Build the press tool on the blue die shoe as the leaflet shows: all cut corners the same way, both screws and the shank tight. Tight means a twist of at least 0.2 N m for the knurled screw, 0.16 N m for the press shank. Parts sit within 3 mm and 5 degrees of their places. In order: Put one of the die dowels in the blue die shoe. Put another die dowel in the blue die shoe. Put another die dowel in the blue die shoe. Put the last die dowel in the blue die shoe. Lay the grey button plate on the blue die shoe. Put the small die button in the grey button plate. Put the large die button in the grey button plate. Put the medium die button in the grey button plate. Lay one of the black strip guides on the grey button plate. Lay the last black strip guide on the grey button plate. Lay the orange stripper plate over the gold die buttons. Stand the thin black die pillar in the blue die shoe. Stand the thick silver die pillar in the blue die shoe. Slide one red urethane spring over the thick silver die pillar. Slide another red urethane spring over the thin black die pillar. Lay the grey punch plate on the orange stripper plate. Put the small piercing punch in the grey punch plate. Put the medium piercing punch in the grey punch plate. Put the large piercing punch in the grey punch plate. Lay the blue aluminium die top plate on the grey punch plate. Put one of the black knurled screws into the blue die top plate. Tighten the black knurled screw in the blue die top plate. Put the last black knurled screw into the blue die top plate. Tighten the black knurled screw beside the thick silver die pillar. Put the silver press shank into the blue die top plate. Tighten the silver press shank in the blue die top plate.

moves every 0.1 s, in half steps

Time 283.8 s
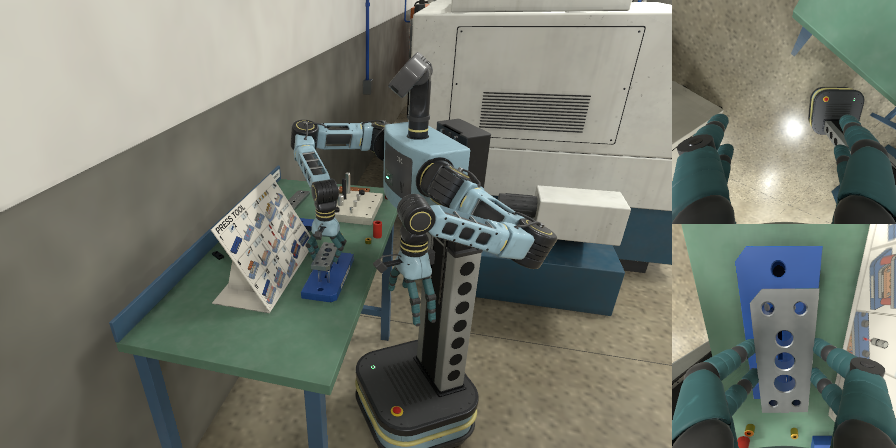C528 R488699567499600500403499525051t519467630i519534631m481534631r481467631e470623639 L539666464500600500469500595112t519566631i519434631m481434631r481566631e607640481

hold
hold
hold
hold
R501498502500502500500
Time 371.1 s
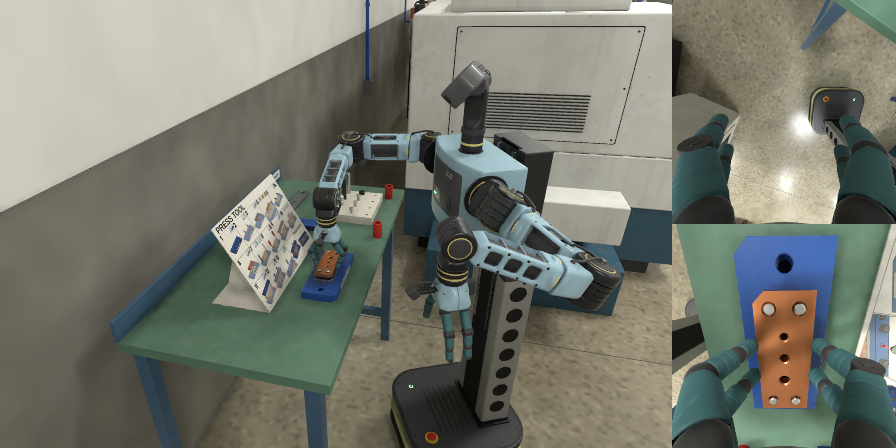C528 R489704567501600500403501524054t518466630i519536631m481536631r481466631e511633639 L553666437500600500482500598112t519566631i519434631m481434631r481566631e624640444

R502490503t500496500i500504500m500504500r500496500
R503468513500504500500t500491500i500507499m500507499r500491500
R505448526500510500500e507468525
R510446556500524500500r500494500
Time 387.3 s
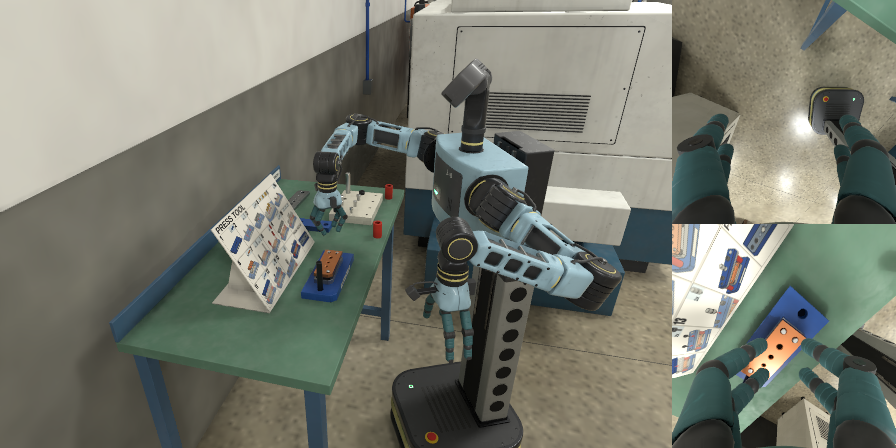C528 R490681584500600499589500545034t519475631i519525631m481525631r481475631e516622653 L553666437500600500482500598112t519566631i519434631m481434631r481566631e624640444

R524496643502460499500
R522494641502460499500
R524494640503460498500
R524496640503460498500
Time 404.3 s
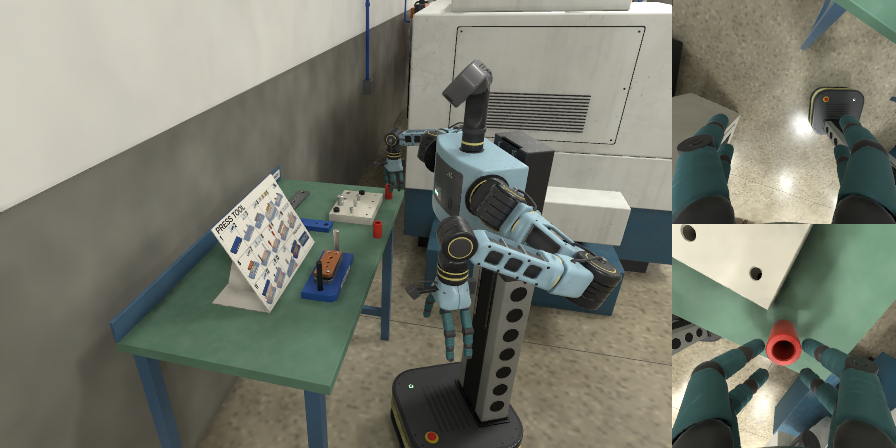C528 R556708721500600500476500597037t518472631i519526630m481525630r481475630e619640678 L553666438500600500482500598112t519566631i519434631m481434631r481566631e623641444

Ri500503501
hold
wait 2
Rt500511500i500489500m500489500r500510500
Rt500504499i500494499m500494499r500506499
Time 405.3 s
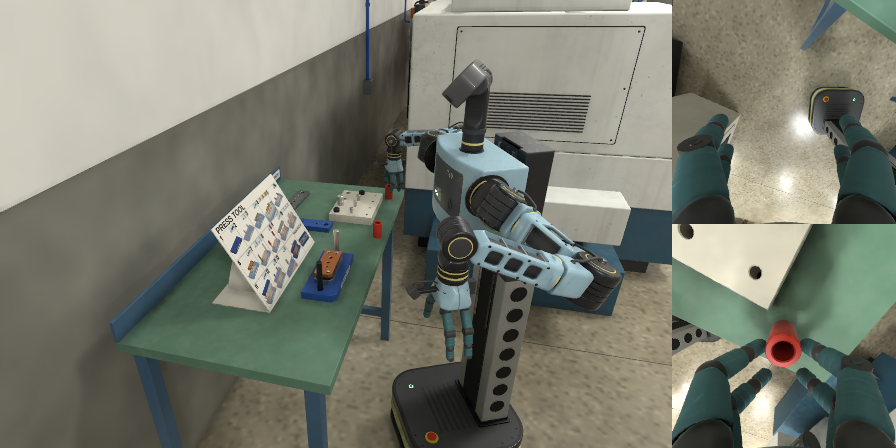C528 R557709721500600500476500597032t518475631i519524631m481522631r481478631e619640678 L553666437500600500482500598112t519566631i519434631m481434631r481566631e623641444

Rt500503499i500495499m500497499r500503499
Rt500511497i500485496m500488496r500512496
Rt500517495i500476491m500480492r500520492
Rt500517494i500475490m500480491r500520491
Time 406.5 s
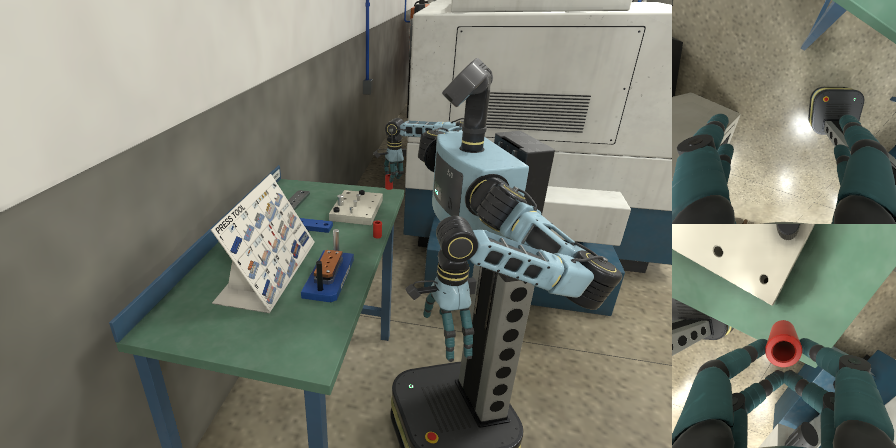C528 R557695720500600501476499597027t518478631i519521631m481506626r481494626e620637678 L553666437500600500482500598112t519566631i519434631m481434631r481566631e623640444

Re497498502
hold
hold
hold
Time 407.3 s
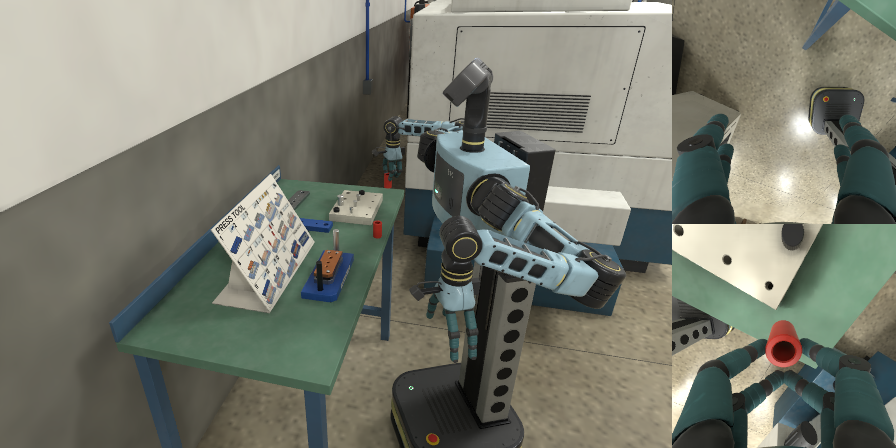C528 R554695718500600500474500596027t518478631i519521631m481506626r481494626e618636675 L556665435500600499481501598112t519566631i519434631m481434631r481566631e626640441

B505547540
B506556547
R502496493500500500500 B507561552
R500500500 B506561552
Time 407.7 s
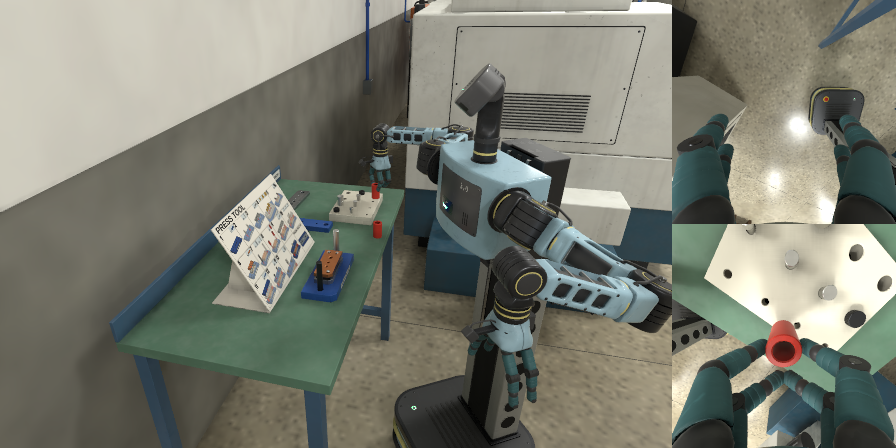C528 R539694691500600501463500593027t518478631i519521631m481506626r481494626e606636654 L573666410500600500470500595112t519566631i519434631m481434631r481566631e644640423

B506558550
B505551543
B504540535
B503527523
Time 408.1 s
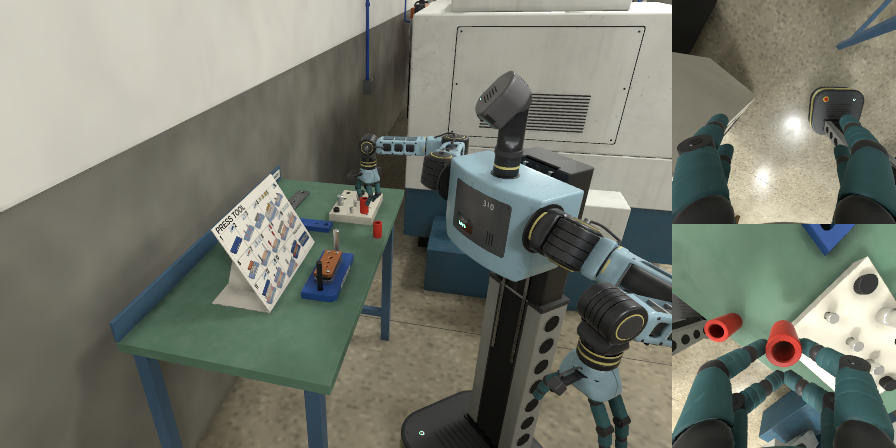C528 R525693655500600501450500587027t518478631i519521631m481506626r481494626e597636632 L599667381500600500456500590112t519566631i519434631m481434631r481566631e664640408

B502513511
hold
hold
hold
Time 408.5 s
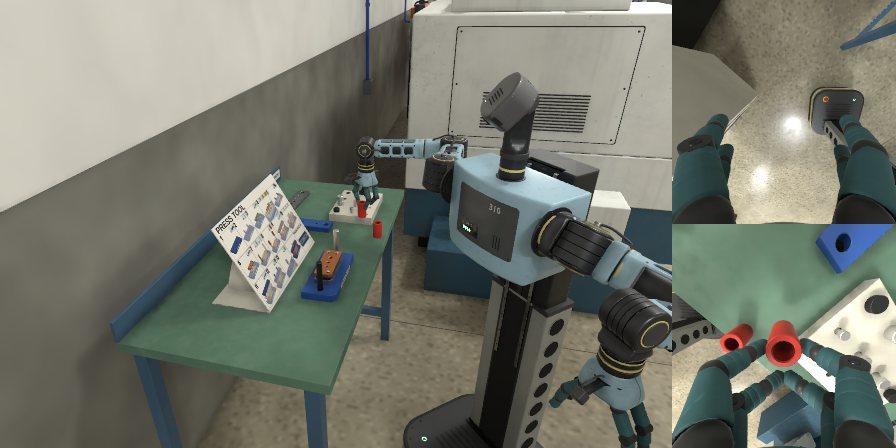C528 R523694651500600500448500586027t518478631i519521631m481506626r481494626e596637629 L602666380500600500455500589112t519566631i519434631m481434631r481566631e667640406

hold
hold
hold
hold
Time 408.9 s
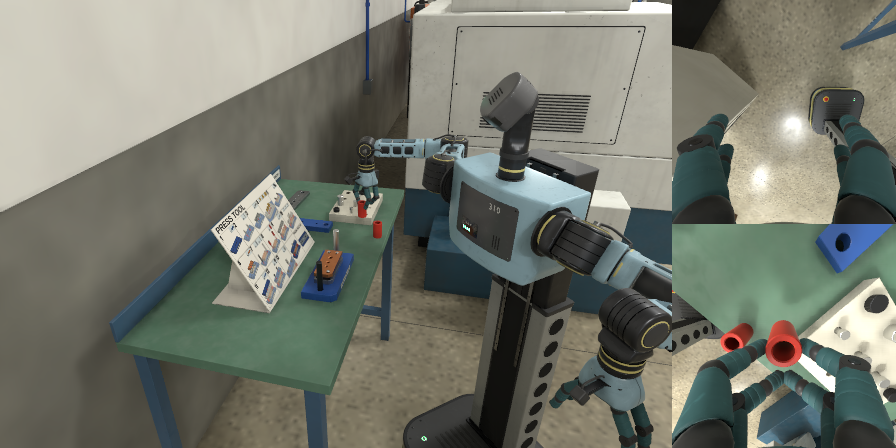C528 R523694651500600500448500586027t518478631i519521631m481506626r481494626e596636629 L602666379500600500455500589112t519566631i519434631m481434631r481566631e667640406

hold
hold
hold
hold
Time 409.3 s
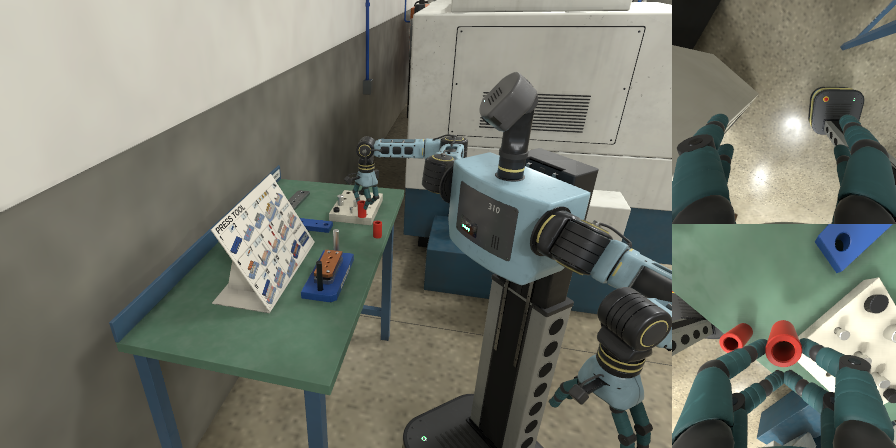C528 R523694651500600500448500586027t518478631i519521631m481506626r481494626e596636629 L602666379500600500455500589112t519566631i519434631m481434631r481566631e667640406

R489486473500496500500
R476474445500492500500
R463460415500490500500
R456452400501488502500e472494509
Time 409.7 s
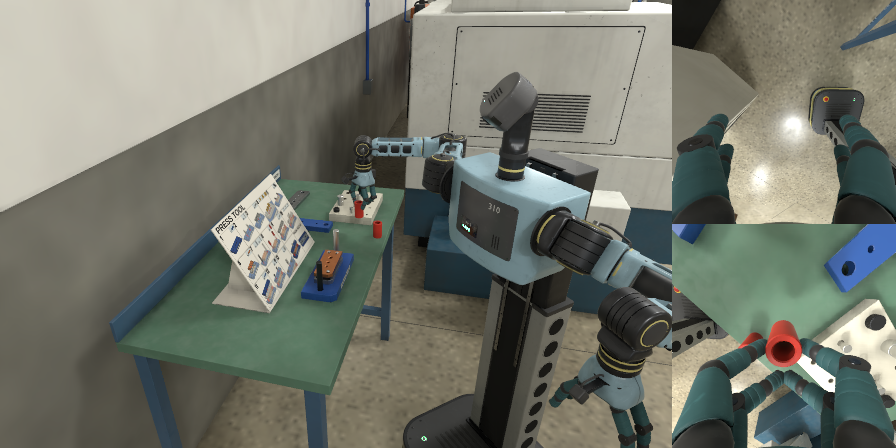C528 R520691644500600500446500584027t518478631i519521631m481506626r481494626e595635629 L602666379500600500455500589112t519566631i519434631m481434631r481566631e667640406

R453448392501486502500e466498511
R452448391500486503500e454498512
R452448391498486501500e445498514
R452448391498486501500
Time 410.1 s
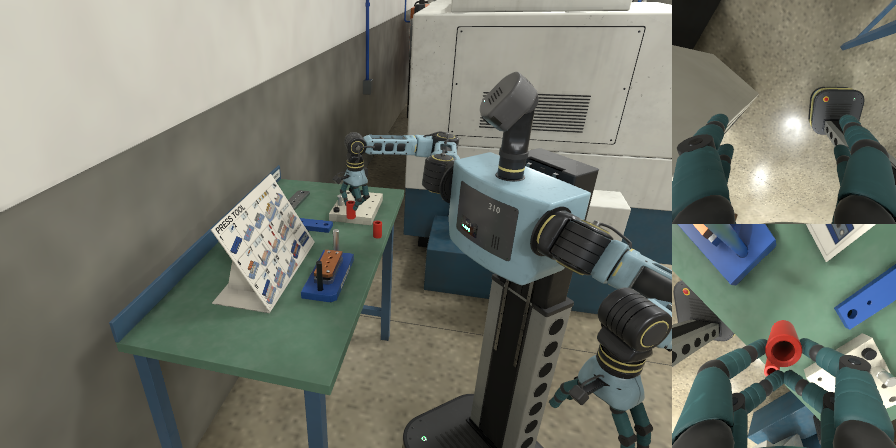C528 R511681624499600501438498579027t518478631i519521631m481506626r481494626e588634631 L602666379500600500455500589112t519566631i519434631m481434631r481566631e667640406

R452448391498484501500
R452448391500484500500
R451452389500484500500e409472506 Le499500498
R452462391500486500500
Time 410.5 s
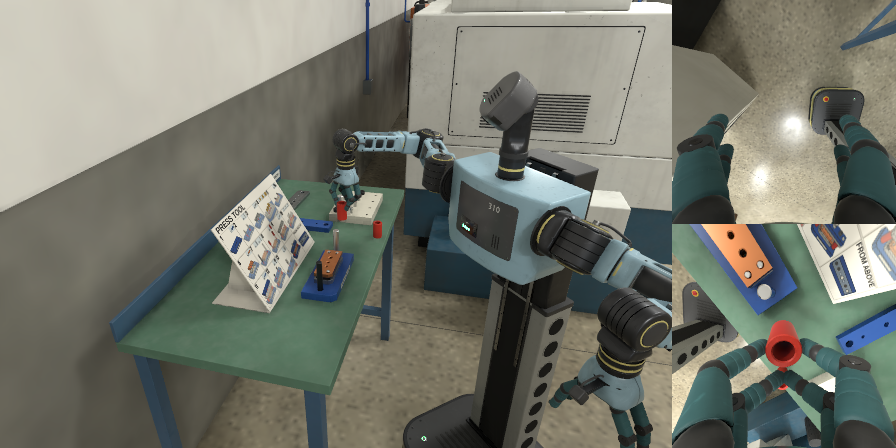C528 R503672606499600502432498573027t518478631i519521631m481506626r481494626e575632633 L602666379500600500455500589112t519566631i519434631m481434631r481566631e668639406

R460490408498488501500
R472516431498492501500
R485524461
R495516484498498501500
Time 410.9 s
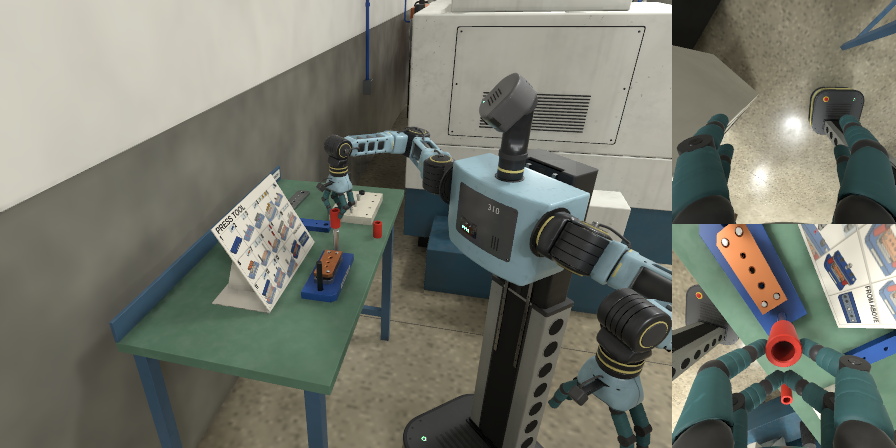C528 R498674594499600502428498570027t518478631i519521631m481506626r481494626e564629633 L602666379500600500455500589112t519566631i519434631m481434631r481566631e668640406

R499506496
hold
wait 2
R502504503i500473488
R504510505
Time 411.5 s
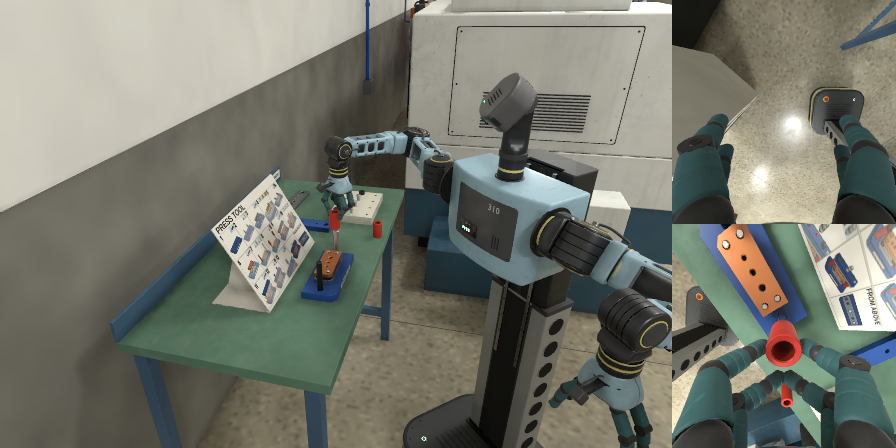C528 R498675594498600501428498569027t518478631i519521631m481506626r481494626e563629633 L602666379500600500455500589112t519566631i519434631m481434631r481566631e668640406

R505518504
R504522502
R504532502
R501544502
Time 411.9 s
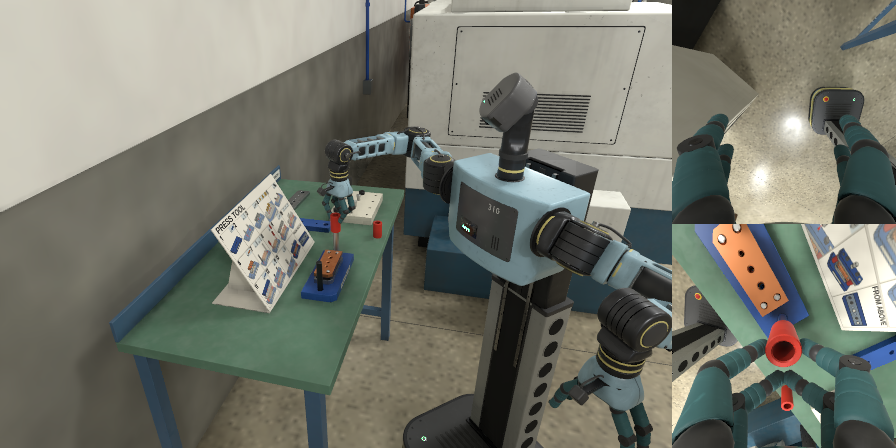C528 R498678595498600501428498570027t518478631i519521631m481506626r481494626e564629633 L602666379500600500455500589112t519566631i519434631m481434631r481566631e668640406

R501560502
R501572502
R503578500e498506501
R503578500
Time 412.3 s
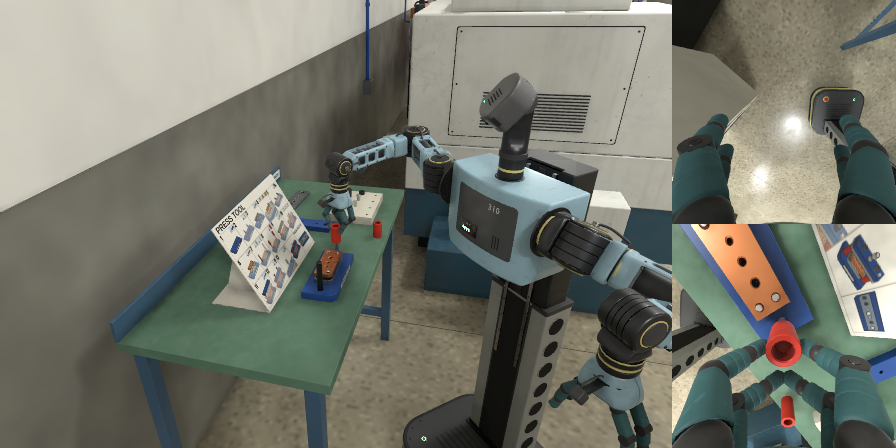C528 R498688595499600501428498570027t518478631i519521631m481506626r481494626e564629633 L602666379500600500455500589112t519566631i519434631m481434631r481566631e668640406

R502576499
R501570502
R501548502
R503524500498498501500
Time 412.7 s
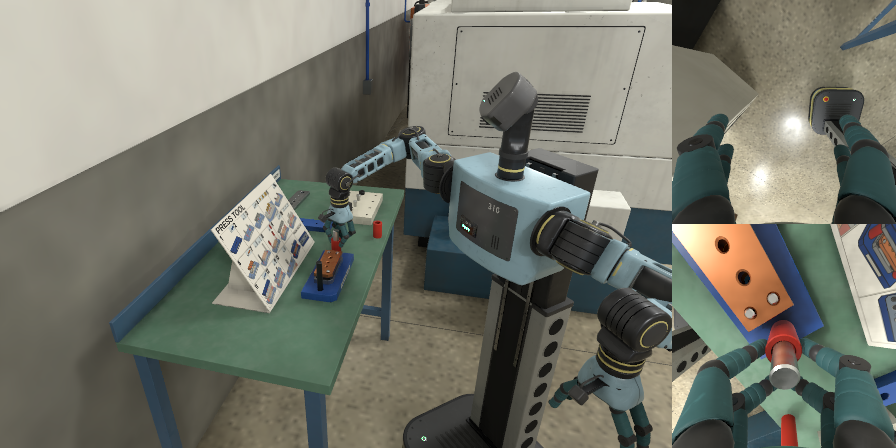C528 R498702595499600501428498570027t518478631i519521631m481506626r481494626e562629633 L602666379500600500455500589112t519566631i519434631m481434631r481566631e668639406

hold
hold
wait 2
R500500500t500508498i500486496m500495498r500505498
R500498500t500501500i500501500m500499500r500499500
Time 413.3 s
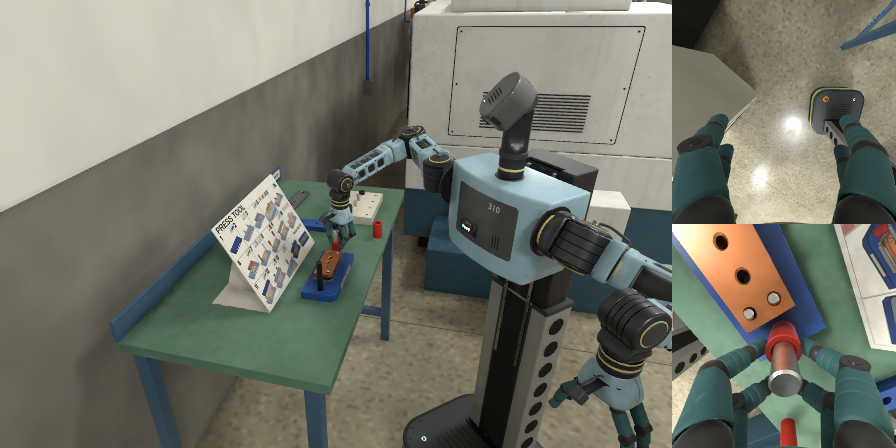C528 R498702595498600501428498569027t518478631i519522631m481506626r481494626e563629633 L602666379500600500455500589112t519566631i519434631m481434631r481566631e668639406

Rt500498500i500502500m500502500r500498500
R500490500t500496500i500504500m500504500r500496500
R500460500t500489500i500509500m500517502r500484502
R501426502500502500500t500489500i500510500m500520504r500481504
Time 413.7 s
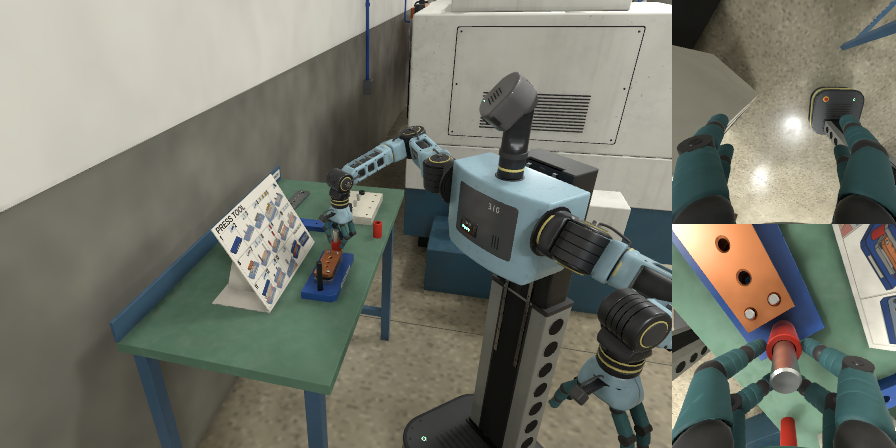C528 R498702595498600501428498569034t518475631i519525631m481509627r481491627e563629633 L602666379500600500455500589112t519566631i519434631m481434631r481566631e668639406

R504400515502506499500t500495500i500506500m500519503r500482503e522502503
R508396534500512497500m500512502r500488502e527504502
R515428569500524493500m500507501r500493501e534504502
R524468600500536490500m500504501r500496501e547500502
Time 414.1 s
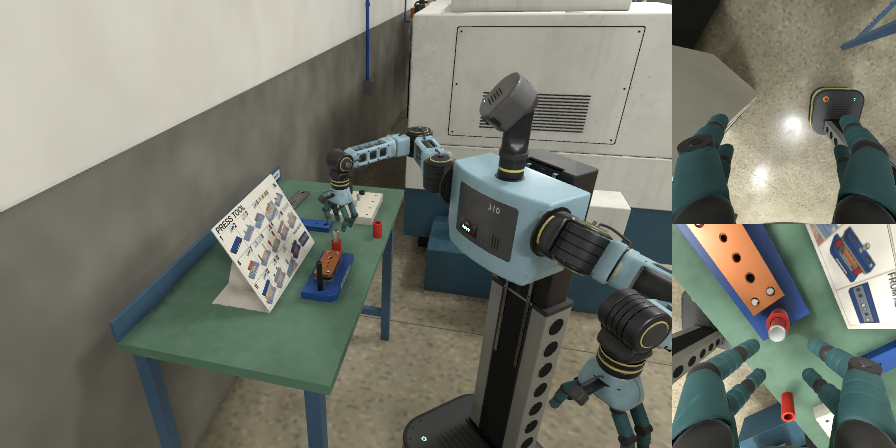C528 R499685599499600501432499573049t518467631i519532631m481529630r481471630e568629633 L602666379500600500455500589112t519566631i519434631m481434631r481566631e668639406

R536502616500544487500r500497501e557498502
R550516615502548486500m500502500 Le496504498
R564522604502550486500r500499500
R577524595505550486500m500501500
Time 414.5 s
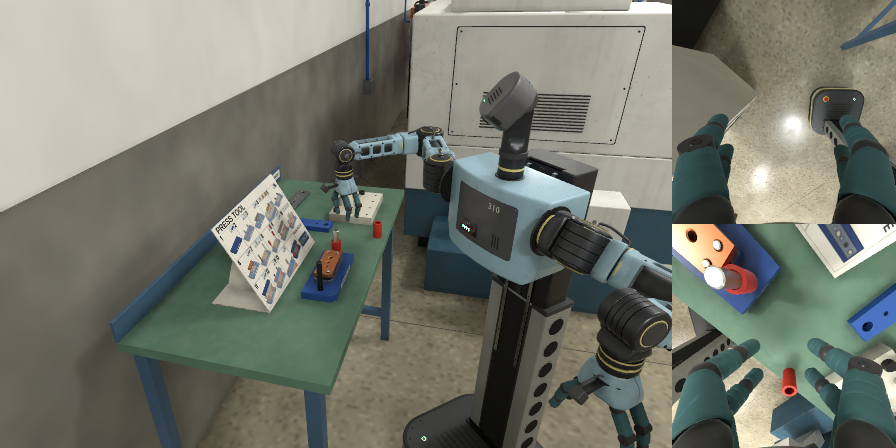C528 R506686618506600500453503588048t518468631i519532631m481532631r481468631e577629633 L602666379500600500455500589112t519566631i519434631m481434631r481566631e668640406

R587522582505550486500
R599522570507548487500
R609526558507548487500e580486479
R615530545507546487500e583488474
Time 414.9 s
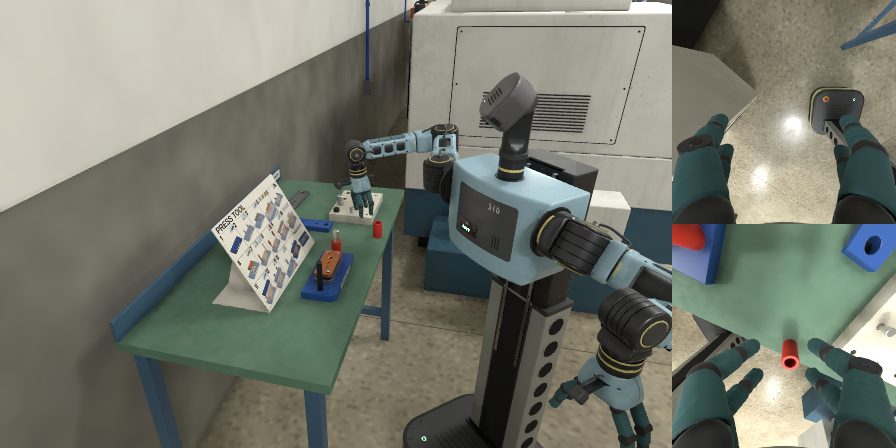C528 R522690630514599500480503598048t518468631i519532631m481532631r481468631e590627631 L602666379500600500455500589112t519566631i519434631m481434631r481566631e667640406

R604542531506540488500e566472475
R583548520506530491500e531428479
R550538510e505424486
R524520505502508496500e492444493
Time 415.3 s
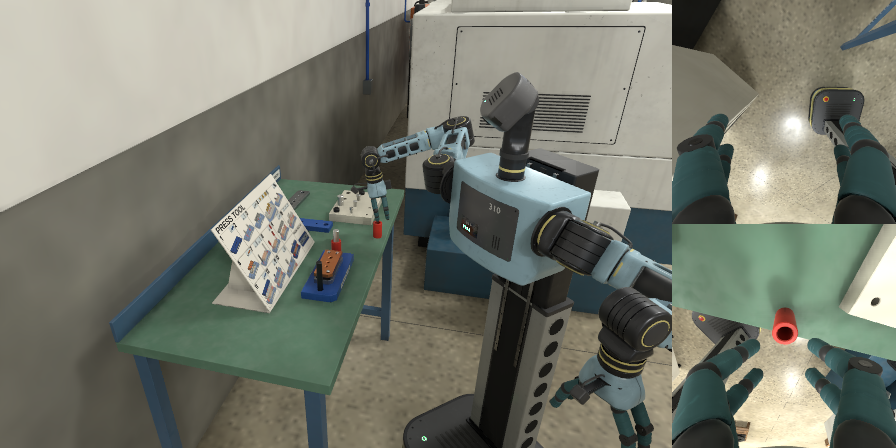C528 R537697634519598500500500600048t518468631i519532631m481532631r481468631e598618627 L602666379500600500455500589112t519566631i519434631m481434631r481566631e667640406

hold
hold
hold
R498528501i500499500
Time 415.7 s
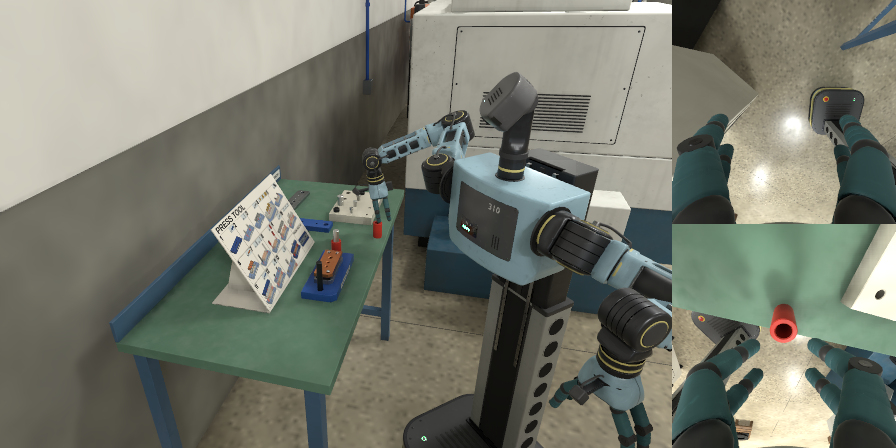C528 R538698635520598500501500600048t518468631i519532631m481532631r481468631e597616627 L602666379500600500455500589112t519566631i519434631m481434631r481566631e668640406

R497552500t500505500i500492499m500493499r500507499
R496560498t500503500i500497500m500497500r500503500
R497546500t500506499i500491498m500490498r500510498
R497526500t500501500i500501500m500500501r500499500
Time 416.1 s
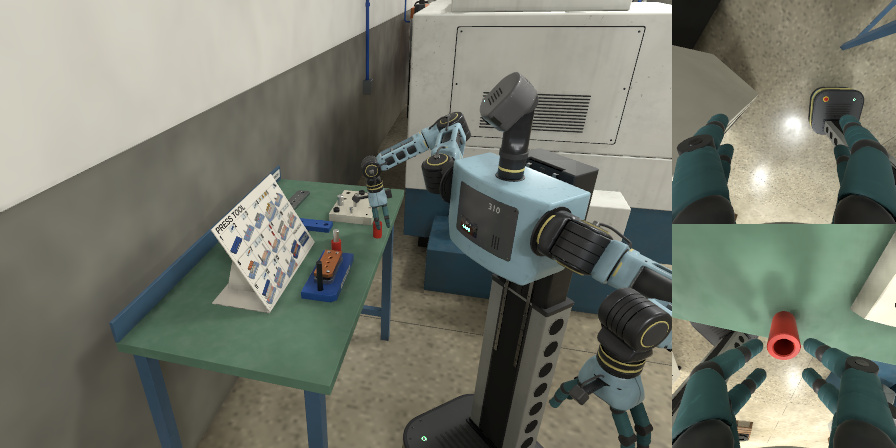C528 R538706634520598499501500600040t518471631i519528631m481528631r481473631e594618628 L602666379500600500455500589112t519566631i519434631m481434631r481566631e668640406

hold
Rt500498501m500504501r500496501
hold
hold
Rt500506500i500495500m500493500r500506500
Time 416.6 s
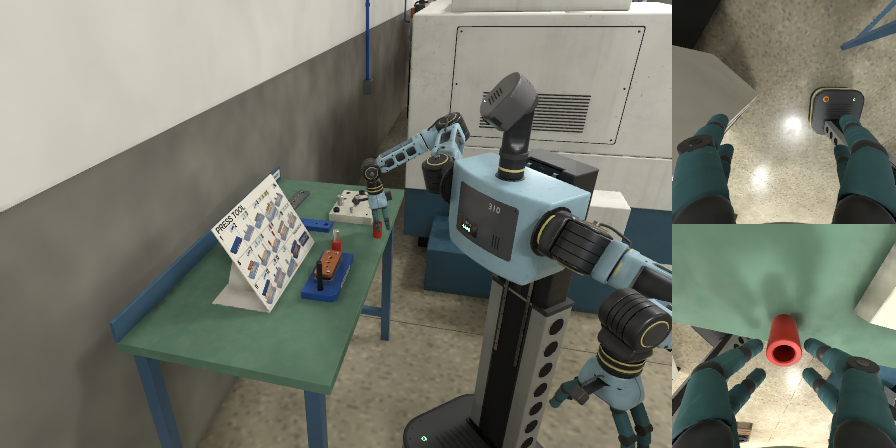C528 R538708634520598500501500600042t518471631i519529631m481529631r481471631e594618629 L602666379500600500455500589112t519566631i519434631m481434631r481566631e668640406

Rt500502500i500498500m500497500r500502500
Rt500507498i500490498m500489497r500510498
Rt500506500i500496500m500495500r500505500
Rt500505500i500496500m500495500
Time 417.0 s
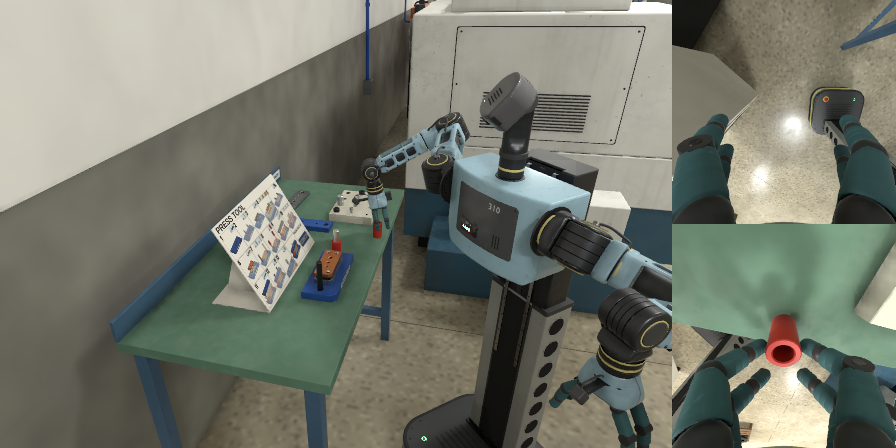C528 R538708634520598500501500600031t518477631i519524630m481521630r481478630e594618629 L602666379500600500455500589112t519566631i519434631m481434631r481566631e668640406

Rt500498501i500502501m500497501r500503501
Rt500502499i500496499m500498499r500502499
Rt500509497i500486496m500489496r500511496
Rt500516495i500478492m500481492r500519492
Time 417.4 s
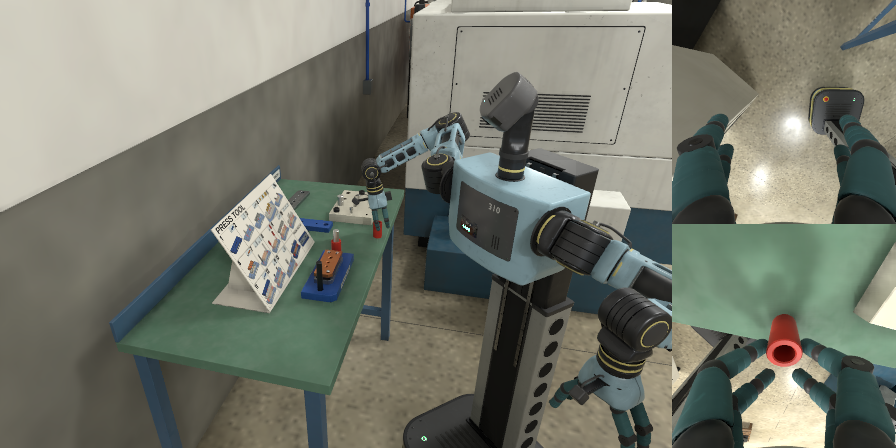C528 R538708634520598500501500600029t518478631i519523631m481514629r481485629e594618629 L602666379500600500455500589112t519566631i519434631m481434631r481566631e668640406

Rt500517494i500476491m500480491r500520491
R500498500i500475491m500486494r500515494
R500490500t500517494i500474490e509504498
R500478500r500509497
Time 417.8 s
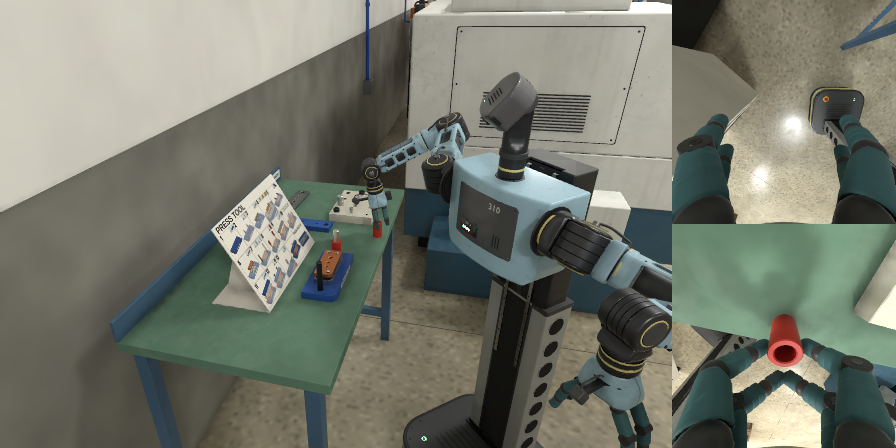C528 R538707634520598500501500600027t518479630i519523631m481506626r481494626e594618629 L602666379500600500455500589112t519566631i519434631m481434631r481566631e668640406

R500464500
R500458500
R502468499
R500482500
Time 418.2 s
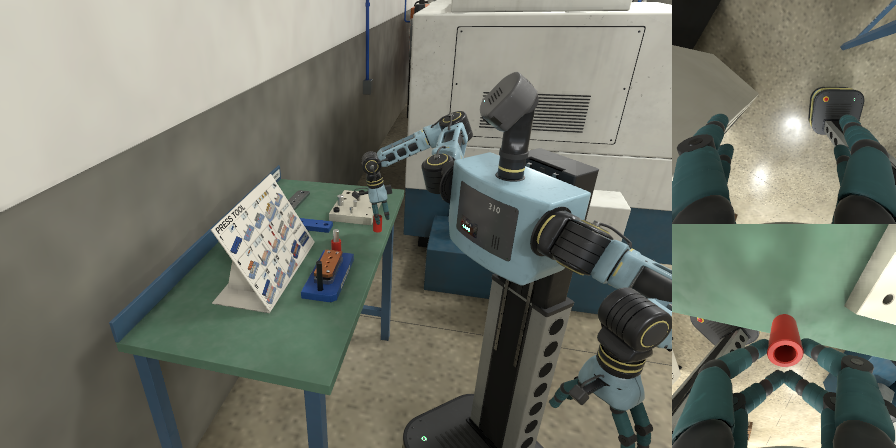C528 R538701634520598500501500600027t518479630i519523631m481506626r481494626e596617628 L602666379500600500455500589112t519566631i519434631m481434631r481566631e668640406

hold
hold
R500500500
Rt500516495i500475491r500508496
R493494485501506502500
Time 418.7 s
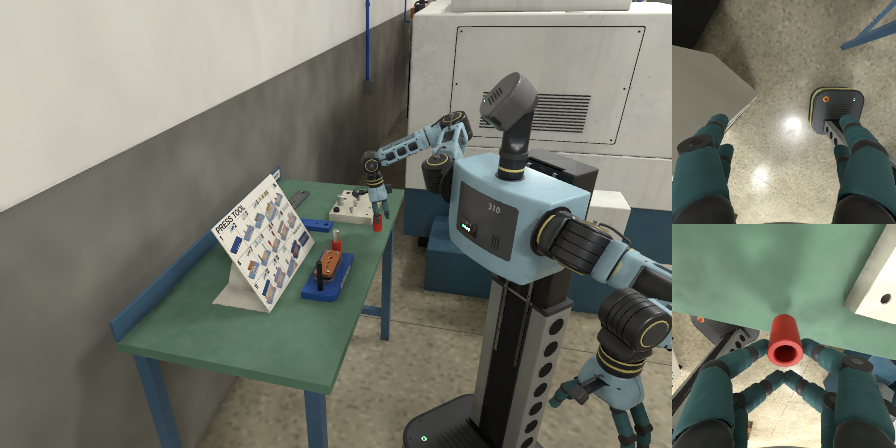C528 R538701634520598500501500600027t518480630i519523631m481506626r481494626e596616627 L602666379500600500455500589112t519566631i519434631m481434631r481566631e668640406

R478484459501516502500
R461474429502528503500e480504507
R447466407501536504500t500514495i500476491m500493497r500507497e468508511
R440462395501540504500r500506497e458510514
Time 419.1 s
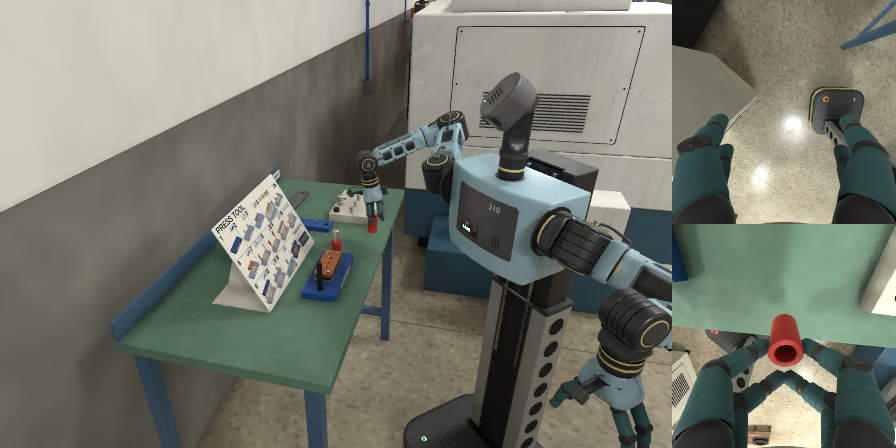C528 R532697625518598498514499599027t518480631i519524631m481506626r481494626e594616628 L602666379500600500455500589112t519566631i519434631m481434631r481566631e668640406

R438460389500542503500t500513496i500477492m500494497e448510517
R438460386500542503500r500505497e438510517
R438458386500544503500e429512516
R439458388500544503500e423514514
